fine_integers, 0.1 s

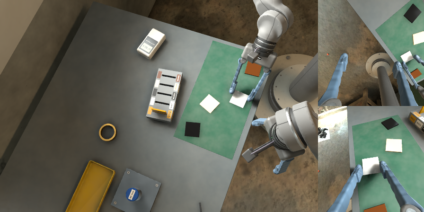R 476 58 20, 51 49 -70, 69 -72 0, 48. L 504 260 155, 0 0 -100, 0 -100 0, 124. Camera 724 305 962, 4 -31 -95, -94 31 -14
47586,5779,2021,-24666,-9935,-10329,4765,50402,25956,15496,-31415,-14,-8,12400

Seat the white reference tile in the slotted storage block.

47592,5783,1516,-24692,-9921,-10305,4173,50426,25972,15477,-31415,-10,-1,12400
